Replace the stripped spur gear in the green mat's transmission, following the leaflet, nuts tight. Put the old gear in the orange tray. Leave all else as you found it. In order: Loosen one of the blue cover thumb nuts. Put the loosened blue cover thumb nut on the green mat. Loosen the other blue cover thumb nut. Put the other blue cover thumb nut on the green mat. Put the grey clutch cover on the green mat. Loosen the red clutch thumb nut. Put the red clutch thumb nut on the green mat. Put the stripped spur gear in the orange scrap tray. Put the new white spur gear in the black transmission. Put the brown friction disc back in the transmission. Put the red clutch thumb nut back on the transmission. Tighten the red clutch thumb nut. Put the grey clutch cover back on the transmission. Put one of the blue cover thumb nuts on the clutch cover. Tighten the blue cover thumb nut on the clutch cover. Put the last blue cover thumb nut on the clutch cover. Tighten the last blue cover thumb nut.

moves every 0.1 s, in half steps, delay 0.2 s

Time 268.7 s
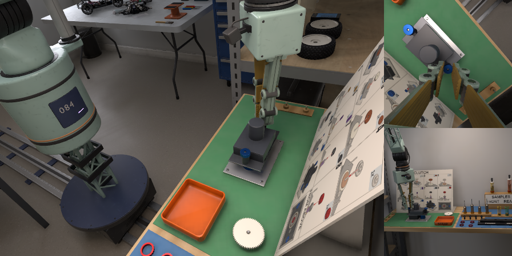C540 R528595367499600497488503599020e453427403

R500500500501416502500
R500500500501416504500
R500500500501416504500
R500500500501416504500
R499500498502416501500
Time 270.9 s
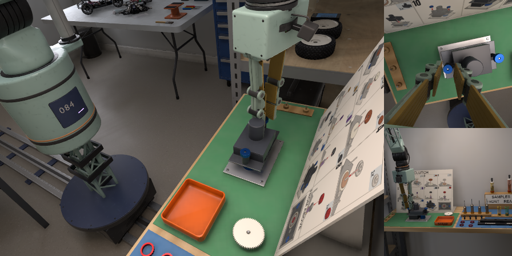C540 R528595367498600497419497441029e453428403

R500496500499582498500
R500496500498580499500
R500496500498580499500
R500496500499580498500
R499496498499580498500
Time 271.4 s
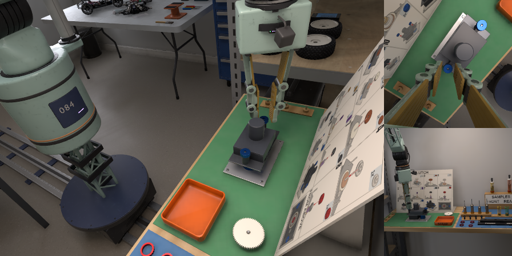C540 R528594367499600497401499511029e452427404

R500496500499580498500
R501496502498580499500
R500496500498580499500
R500498500499580498500
R500498500499580496500
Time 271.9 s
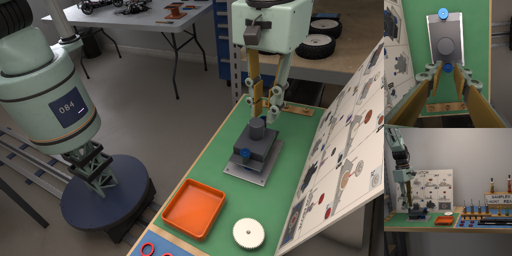C540 R528593367498600497433501574029e452427404

R500496500499580496500
R500496500499580498500
R499496498499580498500
R500498500498580499500
R501500502498580499500
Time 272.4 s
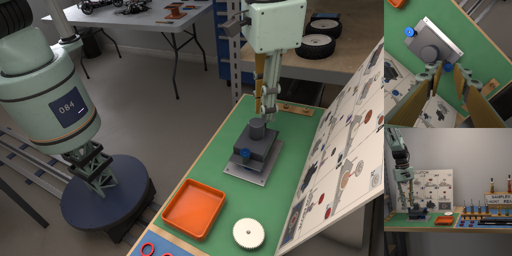C540 R528592367499600497493503600029e452426404

R500502500499580498500
R500504500499580498500
R498504501499580498500
R498504501497580497500
R499504498497580497500
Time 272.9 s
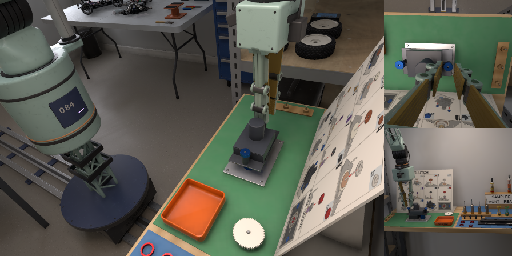C540 R529592366498600497566503575029e452426404

R500502500499580498500
R502504499499580498500
R500504500499580498500
R499502502499580496500
R500504500499580496500
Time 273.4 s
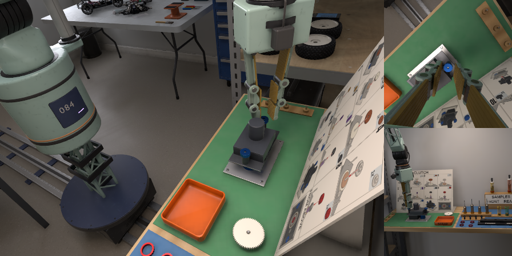C540 R528593366498600497599502511029e452427404

R500504500498580499500
R502504499498580499500
R500504500499580498500
R500502500499580496500
R500504500499580496500
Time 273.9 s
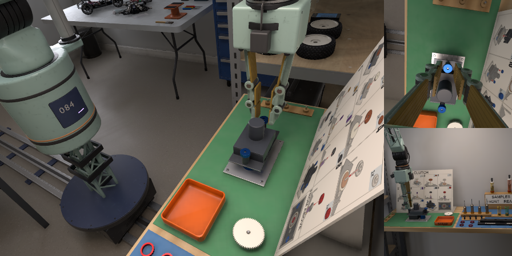C540 R528594367498600497582500442029e453427404

R501504502498580499500
R499504498498580499500
R502502499499580498500
R500500500499574496500
R500500500499546498500
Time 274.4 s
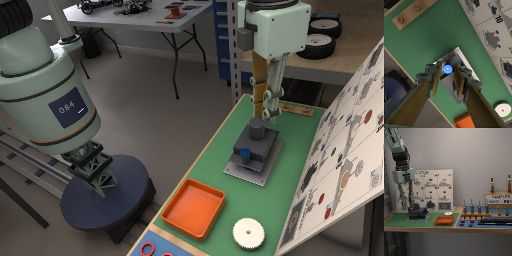C540 R528595367498600497522497403029e453428403

R498500501500518500500
R500500500
hold
hold
hold
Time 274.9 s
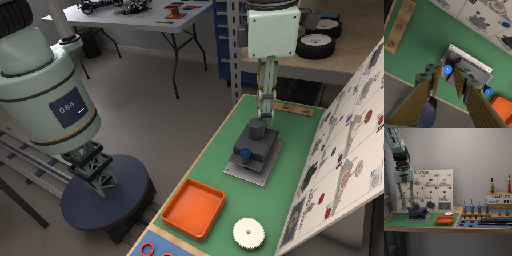C540 R528595367498600497486497401029e453428403

R500500500500496500484
R500500500500488500500
R500500500500462500500
R500500500501434502500
R499500498501418502500
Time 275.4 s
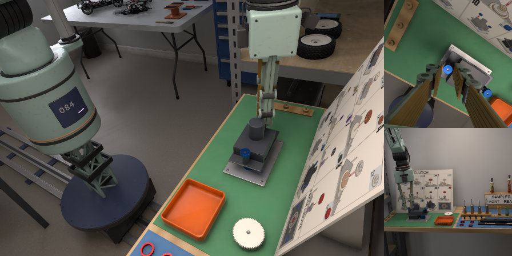C540 R528595367498600497493497400021e453428403

R499500498501416504500
R499500498501416504492
R499500498501416504500
R499500498502416501500
R499500498502416501500
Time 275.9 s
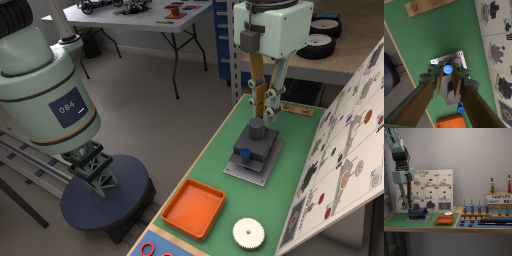C540 R528595367498600497561499421020e453428404

R499500498501416504500
R499500498499416504500
R500500500499416504500
R499500498501416504500
R499500498501416504500
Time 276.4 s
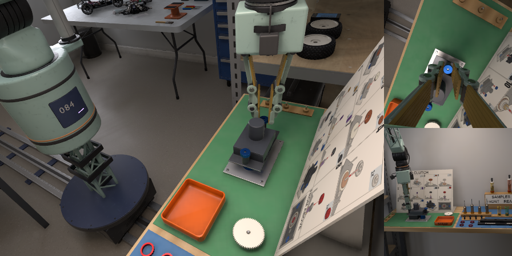C540 R528595367499600497599501486020e453427403

R499500498501416504500
R499500498501416504500
R501500498499416504500
R501500498499416504500
R500500500499416502500
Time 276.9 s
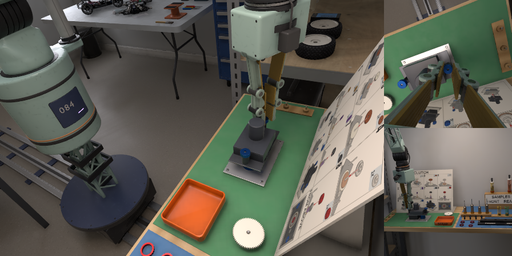C540 R528595367499600498581502558019e453427403

R499500498501416502500
R499500498501416504500
R501500498501416504500
R500500500501418504500
R500500500501416502500
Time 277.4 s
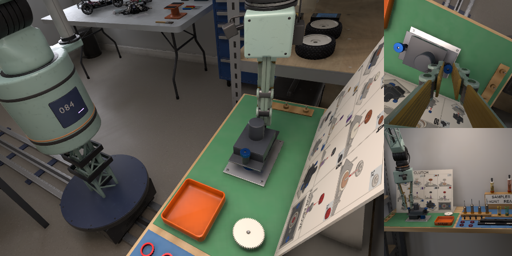C540 R528595367498600498519503598020e453427403

R500500500501416502500
R499500498501416502500
R499500498501416504500
R500500500501416504500
R500500500501416504500
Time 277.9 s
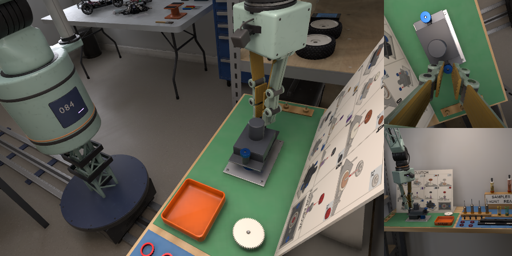C540 R528595367499600497452502588019e453427403

R500500500501416504500
R499500498501416504500
R500500500501416504500
R500500500501416504500
R500500500501416504500
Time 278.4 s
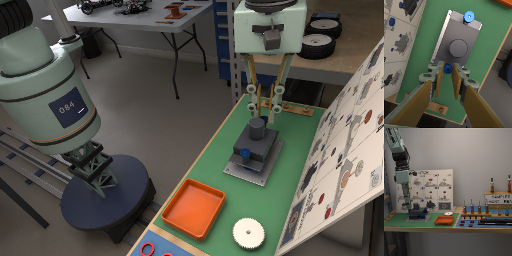C540 R528595367499600497403499523020e453427404

R499500498501418504500
R499500498503418503500
R500500500501420504510
R500500500501446502509
R500500500498476501500
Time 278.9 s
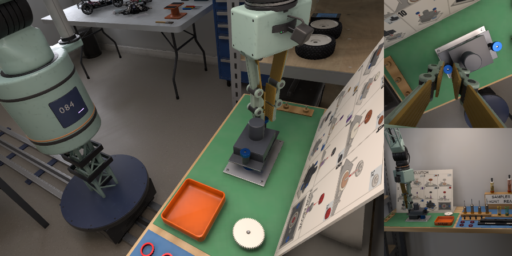C540 R528595367499600498413498450019e453427403

hold
hold
R500500500501500502500
hold
hold
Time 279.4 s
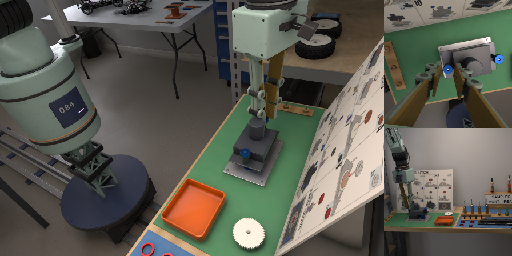C540 R528595367499600497424497435029e453427404

hold
R500498500499532498500
R500496500499566498500
R500496500499582496500
R502496499499580496500
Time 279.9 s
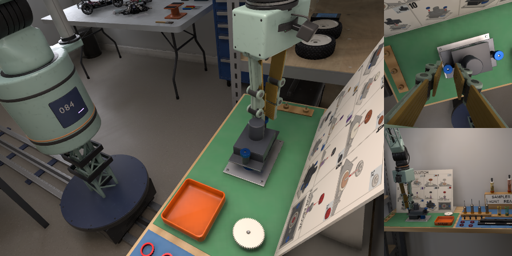C540 R528595367498600497415497447029e453428404

R500496500498580499500
R499496498498580499500
R500498500499580498500
R500496500499580498500
R500496500499580498500
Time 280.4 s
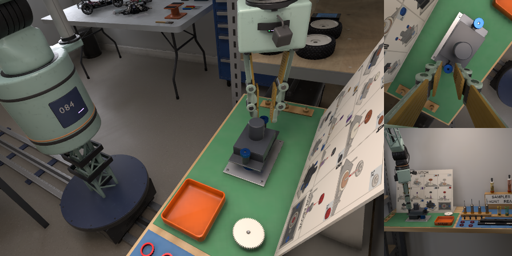C540 R528594366498600497402499518029e453427404

R500496500498580499500
R500496500497580497500
R501496502499580496500
R498496501499580498500
R499496498499580498500
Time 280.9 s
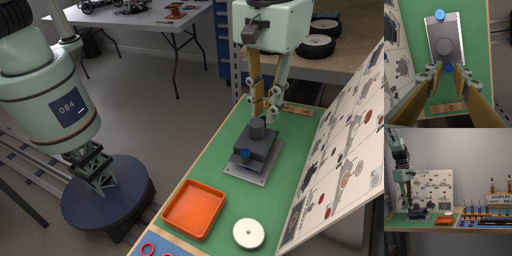C540 R528593367499600497438502579029e452426404

R500496500499580498500
R500496500499580498500
R500498500498580499500
R500500500498580499500
R501500502499580498500
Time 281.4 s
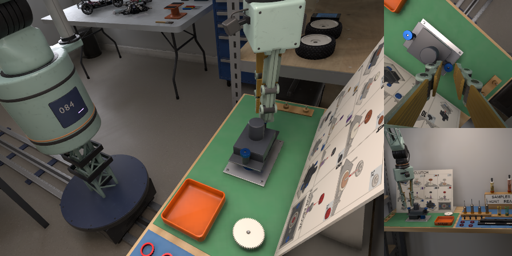C540 R528592366498600497507503600029e452426404

R500500500499580496500
R500502500499580496500
R498504501499580498500
R499504498499580498500
R500504500498580499500
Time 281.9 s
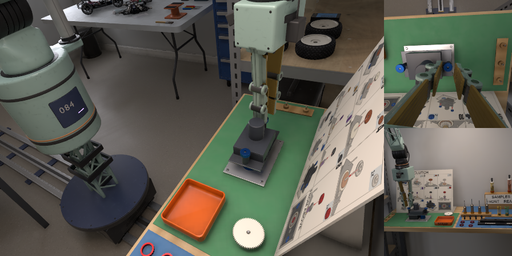C540 R528592367499600497572503570029e452426404

R500504500498580499500
R501504502499580498500
R500504500499580496500
R500502500497580497500
R500504500498580499500
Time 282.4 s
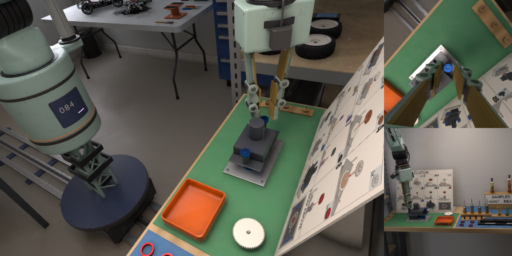C540 R528593367498600497600502504029e452427404

R502504499499580498500
R500504500499580496500
R500502500499580496500
R500504500499580496500
R499504498499580498500
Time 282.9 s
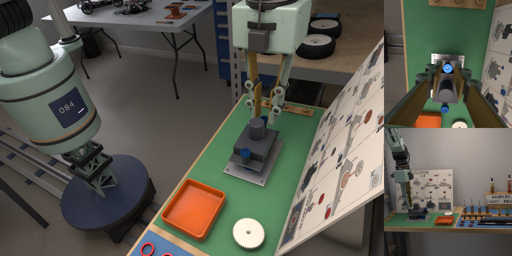C540 R528594367498600497577499437029e453427404

R500504500498580499500
R500502500498580499500
R501502502499580498500
R500500500499574496500
R500502500499548498500
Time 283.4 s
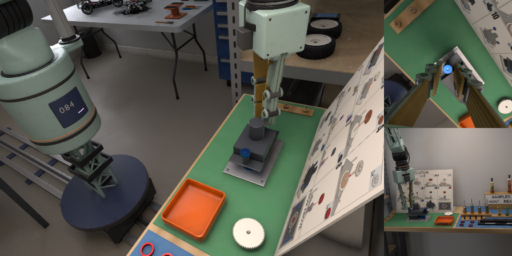C540 R528595367498600497515497401029e453428403

R500500500
R500500500500502500500
R500500500
R500500500500498500484
R500500500500496500500
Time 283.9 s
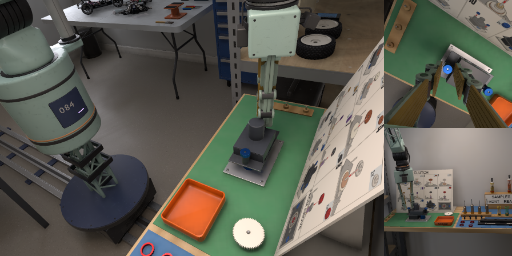C540 R528595367498600497486497401029e453428403

R500500500500490500500
R500500500501462502500
R502500499501434502500
R500500500501418502500
R500500500501414502492
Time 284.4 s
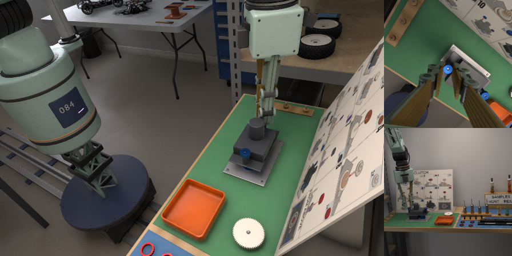C540 R528595367498600497505497400020e453428403

R500500500501414504500
R502500499501416504500
R500500500501416504500
R500500500502418501500
R500500500503418503500
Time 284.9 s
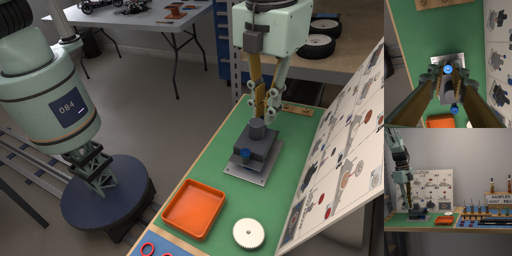C540 R528595367498600497573499432019e453427404

R500500500501416504500
R500500500501414504500
R500500500501416504500
R500500500501416504500
R500500500501416504500
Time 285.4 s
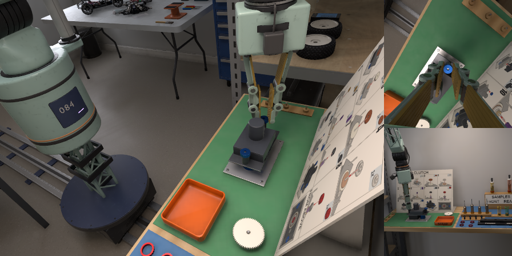C540 R528595367499600497600501501020e453427404

R500500500501416504500
R500500500501416504500
R500500500501416502500
R500500500501416502500
R500500500501416504500
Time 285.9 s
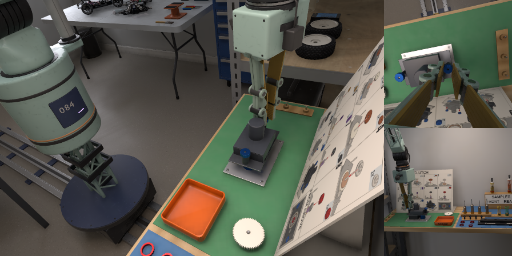C540 R528595367499600497572503570020e453428403

R500500500499416504500
R500500500501416502500
R500500500501416502500
R500500500501416504500
R500500500501416504500
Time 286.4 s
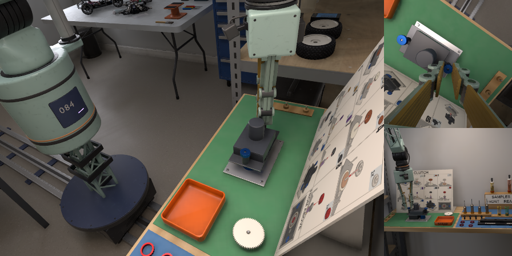C540 R528595367499600497511503599020e453427403

R500500500501416504500
R500500500501418502500
R500500500501418502500
R499500498501416504500
R499500498501416504500
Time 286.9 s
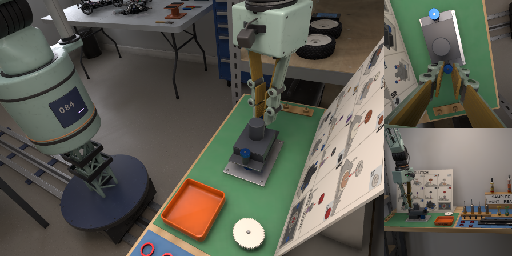C540 R528595367499600497434502575019e453427404

R499500498501416504500
R500500500501416504500
R500500500501416504500
R500500500501416504500
R499500498501416504500
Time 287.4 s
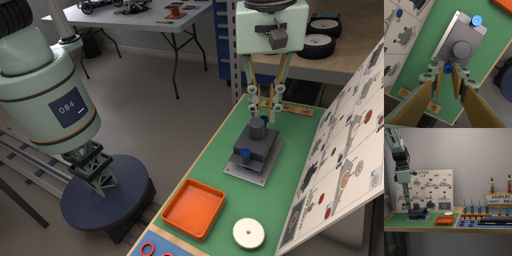C540 R528595367499600497401499516020e453427404

R499500498501416504500
R499500498501420504510
R500500500501448502509
R500500500499476502500
hold
